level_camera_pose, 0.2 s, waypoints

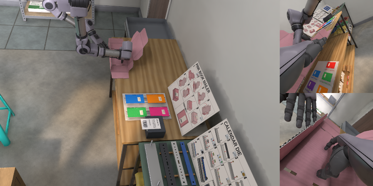R 24 1222 1474, 0 100 -1, -15 1 99, 45, tips 15 5 124, 24 87 125, 5 43 74, -11 40 66, -27 38 60. L -172 1234 1538, 16 97 -17, -70 23 68, 29, tips 55 -104 74, 30 -143 97, 5 -154 102, -20 -142 101, -44 -119 89. Base. Camera 2039, 10 73 67, 99 -14 0
R506806618500600499485501599045t500500500i500500500m500500500r500500500l500500500 L457808634516597483430523568029t500500500i500500500m500500500r500500500l500500500 B500500500

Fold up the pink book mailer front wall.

R505808618501600496485504599047i501505501m500499500r500500499 L462806637510599489430515570029m500499499r500498497l498494491
